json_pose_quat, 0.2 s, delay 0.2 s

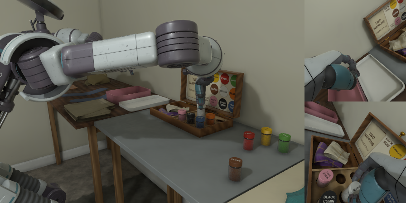R 785 -281 112, 1 1 -100, 69 73 1, 33, tips 22 31 153, 30 84 154, 5 85 155. L 646 277 206, 8 -1 -100, -98 17 -8, 0, tips 44 -96 117, 41 -136 150, 8 -50 80. Base. Camera -131 -1148 497, 56 78 -28, 81 -59 -4
{"right": {"position": [0.785, -0.281, 0.112], "rotation": [0.000, 0.369, 0.929, 0.007], "gripper": 0.033, "thumb": [0.022, 0.031, 0.153], "index": [0.030, 0.084, 0.154], "middle": [0.005, 0.085, 0.155]}, "left": {"position": [0.646, 0.277, 0.206], "rotation": [0.025, -0.642, 0.766, -0.029], "gripper": 0.000, "thumb": [0.044, -0.096, 0.117], "index": [0.041, -0.136, 0.150], "middle": [0.008, -0.050, 0.080]}, "base": [0.000, 0.000, 0.000]}

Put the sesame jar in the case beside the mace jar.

{"right": {"position": [0.785, -0.281, 0.108], "rotation": [0.001, 0.369, 0.929, 0.008], "gripper": 0.018, "thumb": [0.023, 0.043, 0.150], "index": [0.030, 0.076, 0.152], "middle": [0.006, 0.080, 0.153]}, "left": {"position": [0.646, 0.277, 0.207]}}
